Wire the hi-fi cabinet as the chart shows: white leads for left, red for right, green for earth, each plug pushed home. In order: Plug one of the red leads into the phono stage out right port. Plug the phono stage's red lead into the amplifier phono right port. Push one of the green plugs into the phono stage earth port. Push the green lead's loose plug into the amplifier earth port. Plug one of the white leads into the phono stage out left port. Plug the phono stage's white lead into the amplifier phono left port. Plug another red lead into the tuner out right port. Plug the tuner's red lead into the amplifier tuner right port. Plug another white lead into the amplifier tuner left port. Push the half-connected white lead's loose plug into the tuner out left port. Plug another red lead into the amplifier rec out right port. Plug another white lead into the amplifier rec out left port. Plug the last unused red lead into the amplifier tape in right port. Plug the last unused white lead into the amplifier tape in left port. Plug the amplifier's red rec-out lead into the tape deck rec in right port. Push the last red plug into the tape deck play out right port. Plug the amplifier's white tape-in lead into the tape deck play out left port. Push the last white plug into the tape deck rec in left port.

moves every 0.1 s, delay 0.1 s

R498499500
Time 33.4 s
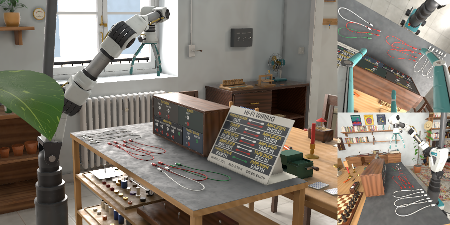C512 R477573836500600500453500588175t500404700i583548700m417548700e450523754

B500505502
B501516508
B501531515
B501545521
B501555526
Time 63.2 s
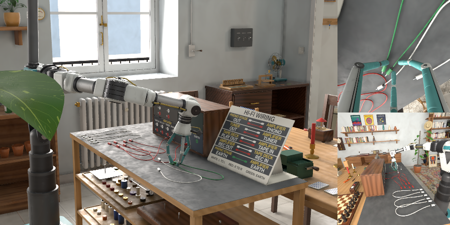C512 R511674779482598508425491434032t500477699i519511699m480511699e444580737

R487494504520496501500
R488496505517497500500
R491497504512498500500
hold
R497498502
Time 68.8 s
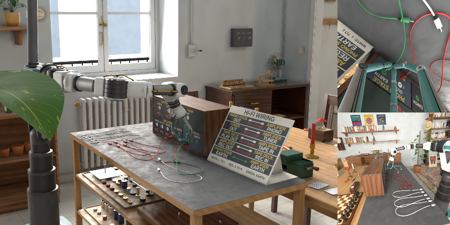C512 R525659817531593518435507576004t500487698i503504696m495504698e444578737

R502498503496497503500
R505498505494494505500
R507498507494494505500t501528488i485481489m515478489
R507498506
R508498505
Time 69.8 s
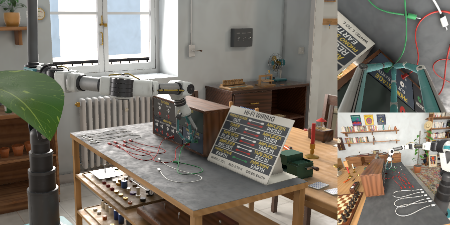C512 R530659821526595515430508571004t500487698i504504696m495504699e450578745

R509498506t501535484i477476484m521473484
Rt501536483i473474480m524470481
R506497505501500498500t501531487i471473480
Rt501530487
Rt501530487m523469481
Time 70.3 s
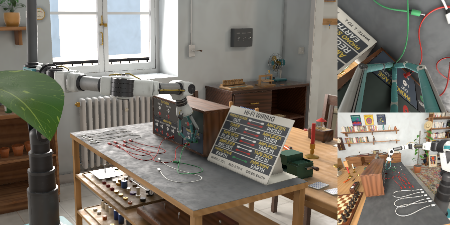C512 R532659822527595515431508571003t500490697i505505697m496504698e451578747

hold
R502498502501500499500t501523491i477481486m521482487
R500498501t500508497i492493496m506492496
R497498499t500499500i501500500m499500500
R493493498t500498500i501500500m498500500
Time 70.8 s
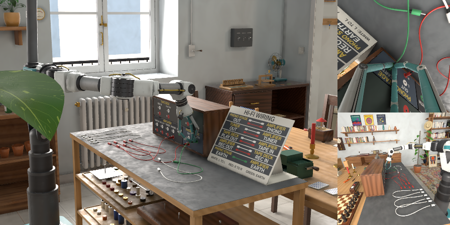C512 R532659822528595516431508572004t500489697i506506697m496505698e451578746

R491488496500499499500t500498500i501500500m498501500
R488482493500495500500i501500500m498501500
R486479490500488500500t500498501i504501501m494503501
R483477483501474500500i505502502m493503501
R482477476501461500500t500498502i505502502m494502501
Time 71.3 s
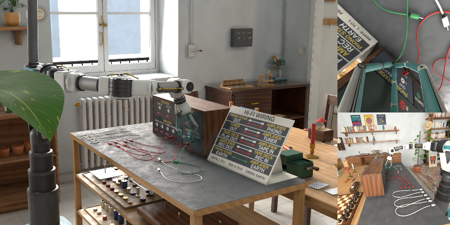C512 R529654819527595518426509566012t500486698i509507698m491507699e447577741

R482480470501451500500i504501501
R483485467501445500500t500499501m498500500
R485491467502442500500t500499500
R486496467502440500500
R488501468502440500500
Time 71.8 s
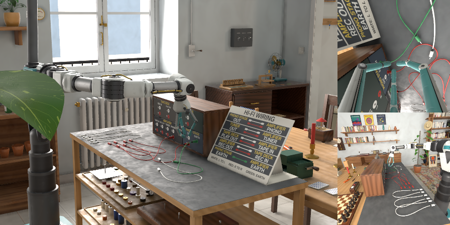C512 R521648808509594532400507506020t500484699i514508699m486508700e442578734

R488505468502440500500e512502513
R489510470502440501500e517500521
R489513471501440501500e522501527
R490518474501442501500e522505530
R490522477500446501500
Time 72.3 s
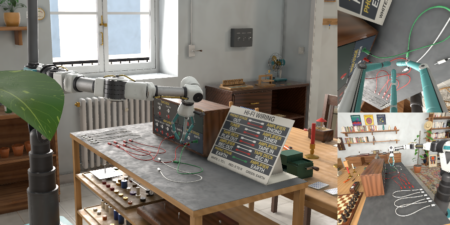C512 R516652796481594530427507432020t500483699i514508699m486508699e447578740

R490526483500458501500
R491525488500471501500
R493522493500483500500
R495518496
R495513498
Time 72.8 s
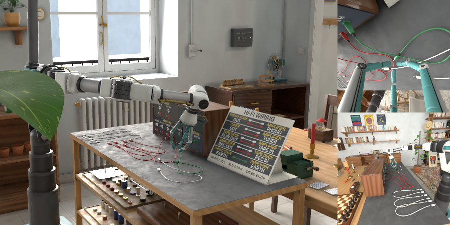C512 R512661790469593519465507407020t500483699i514508699m486508699e450581746

R495508500
hold
hold
hold
R498499500
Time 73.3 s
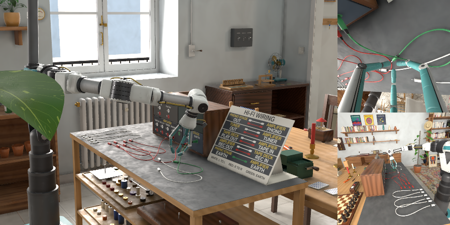C512 R511665789468593518468507406020t500483699i514508699m486508699e450582746

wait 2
R492505503
R488512505500499500500
R489519504
R494521502
R501519499
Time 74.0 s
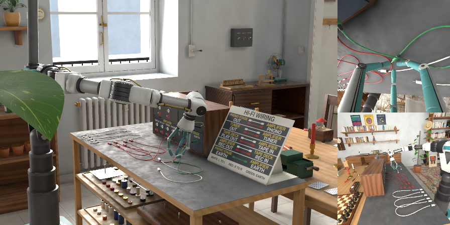C512 R509670790468593517468507405020t500483699i514508699m486508699e450583745

R506515498
R508512497
R507510497
R505509499
R502508499
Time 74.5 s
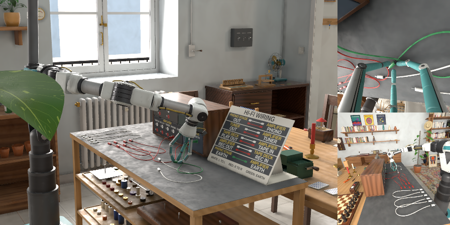C512 R512676789468593518468507405020t500483699i514508699m486508699e452586748

hold
Ri503501502
Ri505501503
Ri507502503
Ri508502504
Ri509502504
Ri510502504
R496503502i511503504
R496504502i512503505
Ri513503505
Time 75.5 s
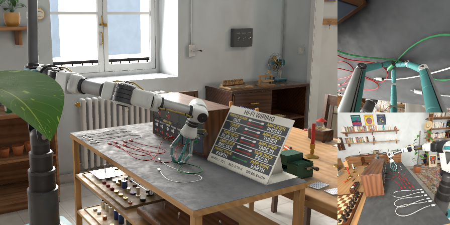C512 R513676789469593518468507405018t500483699i510508698m486508699e452586749

Ri513503505
Ri514503505
Ri515503505
Ri516503506
Ri517503506
Rt500502500i508501504m502499500
Rt500504500i501498502m504498500
Rt500504500i499498502m504498500
Rt500501500i500498502m504498500
Rt500507498i496496499m509495497
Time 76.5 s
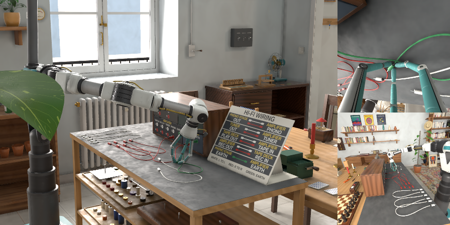C512 R513677789469593518468507405012t500486700i507506697m489507700e452586749

Rt500521492i482487491m524486488
Rt500532485i468480481m536478478
Rt500534484i466478479m536477477
R496500500
R496495500t500532486
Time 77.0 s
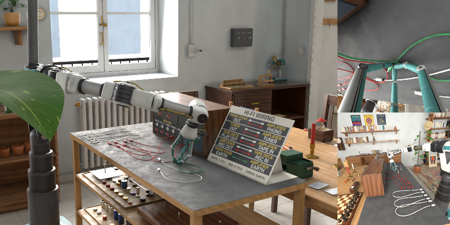C512 R513677789469593518468507405004t500489698i503505696m495506697e452586749

R496488500
R496476502500503500500
R496463505500509500500t500525490i476482487m527481485
R493449514500522500500t500522492i479484489m524483487
R489439526500537500500
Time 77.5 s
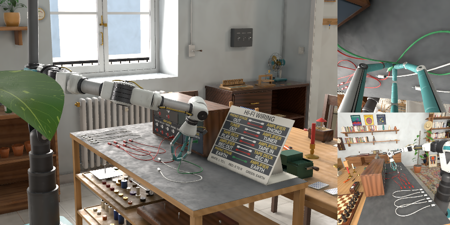C512 R512672790469593518466507406004t500489698i503505696m495506697e451584747

R484438539500550500500
R480444551500558500500
R478455559501561501500
R477465565501562501500
R478475567502560500500e491493488
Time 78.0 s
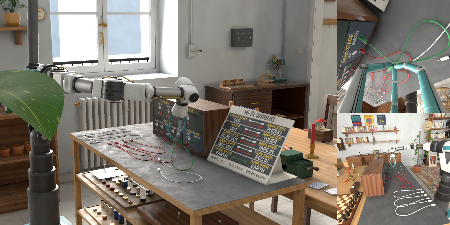C512 R508651805486594532417507444005t500489698i503506696m495506698e442579734

R478483568501559500500
R480491568502557500500
R481499568502557500500
R484506568502556500500t500527488i473481484m530479482
R487515568501556500500t500531486i469479481m533477479
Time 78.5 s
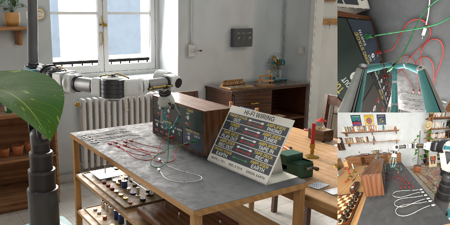C512 R502645831514594532402508520005t500489698i503506696m495506698e442576734

R491522563501550500500t500532486i468478480m535476478e538494558
R495528552501538500500
R500528537501525500500
R502524521t500530486i470479481m533477479
R503518511t500522491i479484488m525482486
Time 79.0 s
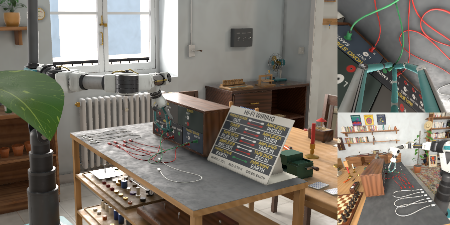C512 R500654853530594519431508572004t500489698i503505696m495506697e455575754

R504511506i479484489m524483487
R503504504
R502500503
R500499502500500499500
hold
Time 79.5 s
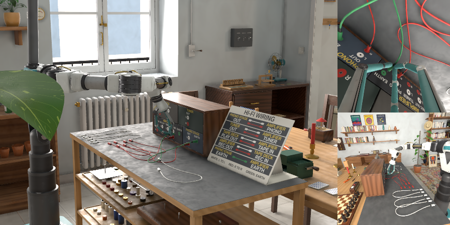C512 R502659856531594518435507575004t500489698i503506697m495506698e457576759

hold
hold
hold
R501498501499504504500
R505498502499506507500
R507498503499506506500
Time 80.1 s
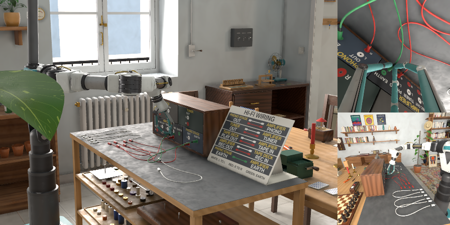C512 R503659856531594517435507576004t500489698i503506697m495506698e457576759

R507499504499504504500
R507498505
R509498506500501500500
R510499507502500497500
R510499507503500495500
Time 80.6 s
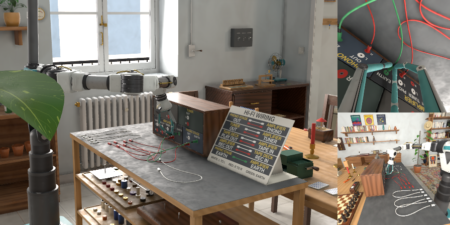C512 R506659858526595515439504579004t500489698i503506697m495506698e459576764

R509499506503500494500
R510497507503500495500t500523491i475483486m526481485
R509498506502500496500t500527489i472481483m529479482
Rt500530487i467478480m532477480
Rt500531486i464477477m533476478
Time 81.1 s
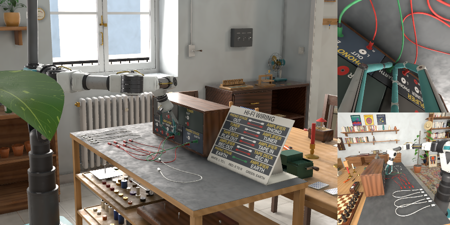C512 R509659860531594517440505580005t500489698i505506697m497507697e459577764

Ri465478478
Rt500530487
hold
hold
hold
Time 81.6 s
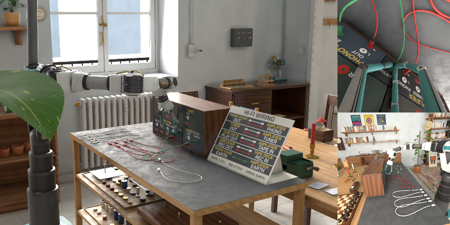C512 R510659860532593518440505580004t500490697i505506697m497507697e459577764

hold
R502497502t500528488i466479480m531477480
R499498501t500514495i483490492m516488492
R496498499t500499500i500500501m500500501
R493493497i501500500m499500500
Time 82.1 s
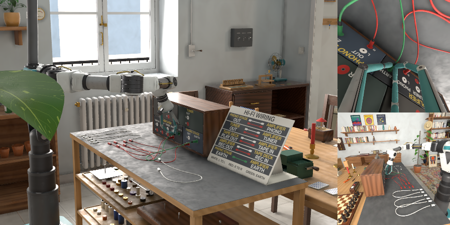C512 R510659860532593518440505580005t500489698i505506697m497507698e459577764

R491487495500499500500t500499500i501500500m499501499
R488478490500496500500t500499500i502500500
R486472482500492500500t500498500i503501500m496501500
R484468465500484500500t500498501i505501501m493501501
R482467447499476500500t500498501i505501501m493500501
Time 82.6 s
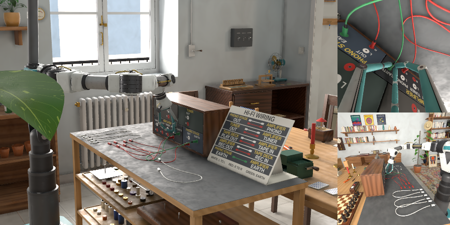C512 R507654857532593519437505578010t500486698i508507698m494508698e457576759

R482469431499470500500t500498501i504501501m495500501
R482475420499467500500i503501501
R484482415500466500500
R485488413500466500500m499500501
R485494412500467500500
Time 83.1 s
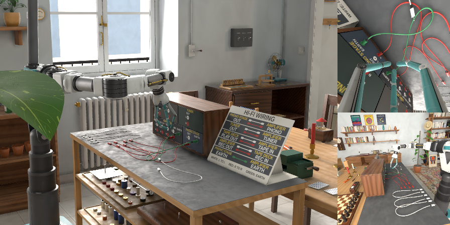C512 R501644832523593529413506549019t500484699i514509699m486509699e441577733

R487498411500467499500
R488502411499467499500
R489507411499467499500
R489512413499467500500
R489518414500467500500
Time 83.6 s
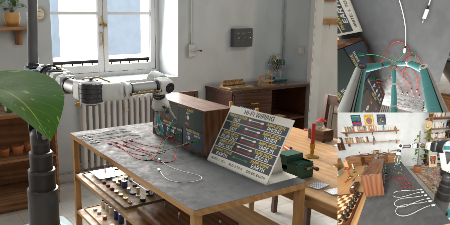C512 R495644794507593536400507502020t500484699i514509699m486509700e417578713

R490526419500467500500
R491533425500469499500
R492538441499476499500
R493538459499484499500
R495532476
